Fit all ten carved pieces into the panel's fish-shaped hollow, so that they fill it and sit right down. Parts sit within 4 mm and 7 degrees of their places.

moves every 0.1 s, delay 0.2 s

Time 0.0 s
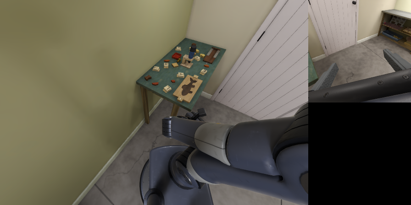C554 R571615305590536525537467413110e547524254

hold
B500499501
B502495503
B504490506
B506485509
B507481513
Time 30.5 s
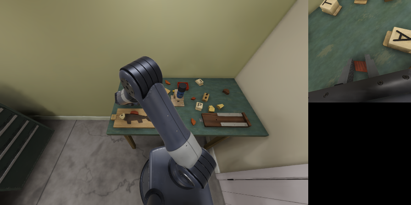C554 R473664375529578555588500452027e493551308

hold
R501492499
R501484499
R501479496502497500500
R502478492505493500500
R503479485508487498500
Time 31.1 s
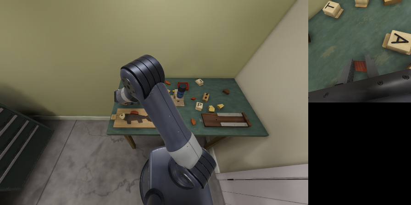C554 R473659374528578556589501454027e495547305

R503483479509482496500
R503488474507478496500
R503492471505476497500
R503495469503476499500
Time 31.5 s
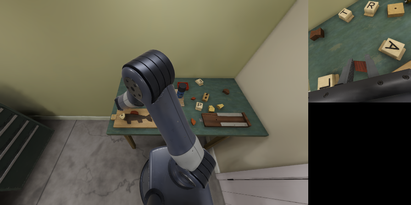C554 R474652366515569570598501479027e500539296

R502498468501477499500
R502501469499478499500
R502504469497478500500
R504506470496480500500
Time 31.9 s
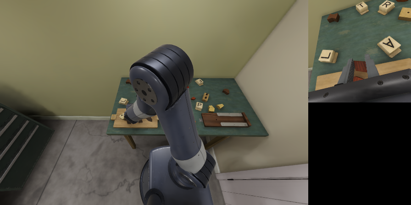C554 R475651352490568573599499514027e507534289

R504508471495482499500
R504509474494483498500
R504510476493485498500
R504510480494490498500
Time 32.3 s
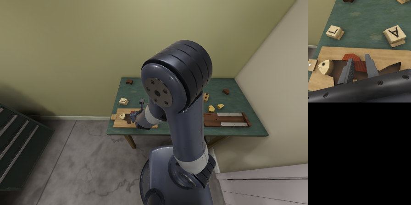C554 R477654340472573562591500541027e512531287

R504509484496494497500
R502505491498497498500
hold
hold
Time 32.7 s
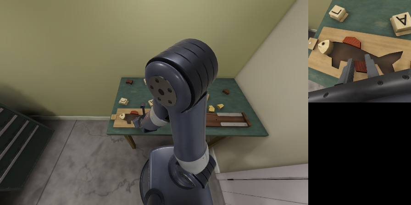C554 R478658333468578554586500551027e513531287

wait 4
R500500501
hold
hold
hold
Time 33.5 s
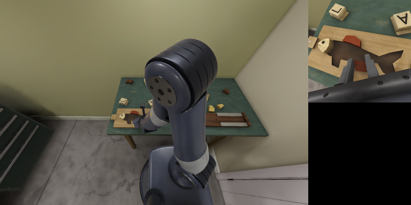C554 R478658333468578554586500551027e512531287

R500500499500499500500
R499501499
R499502500
R500503500
R501504500
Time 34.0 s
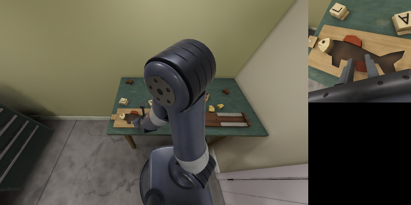C554 R477659333468578553586500551027e512531288

R501505499
R501504499
R501504499
R501503499
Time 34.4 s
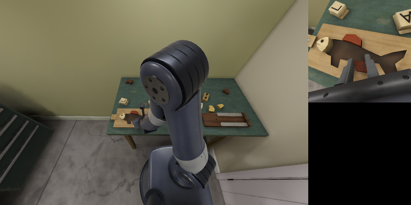C554 R477661333468578553586500551027e509533289

R501501499
hold
hold
R501500499500500500510
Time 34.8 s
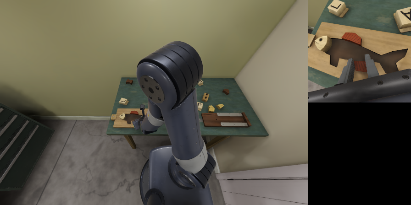C554 R477662332468578554586500551027e509533290

hold
hold
hold
hold
hold
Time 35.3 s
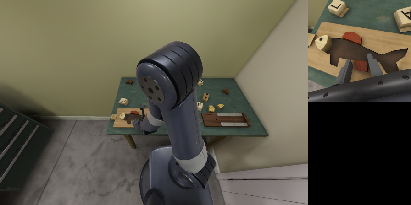C554 R477662332468578554586500551037e508533290

R501493500499500500507
R502486502
R505486509501502501500
R509490520501505501500
R516490536500506500500
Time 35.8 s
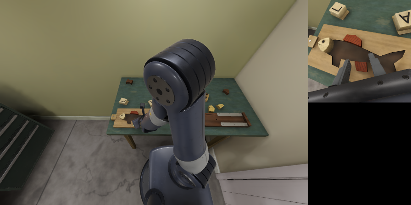C554 R478658334468578554586501550044e513531287

R523489549498506499500
R527488556497504498500
R529487557497502497500
R530486555497499498500
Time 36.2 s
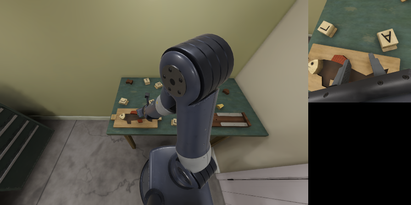C554 R486653353473580554590501543044e521530292

R531486554497497498500
R533488554498496498500
R533490554498495498500
R534494553498493498500
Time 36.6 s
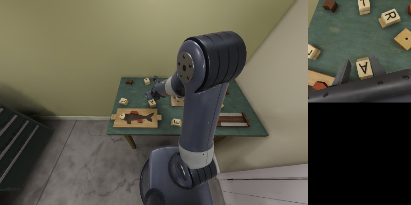C554 R499647378474583549588500547044e529532300

R534498551498492498500
R535503551498491499500
R535508550498490499500
R535514548498490499500
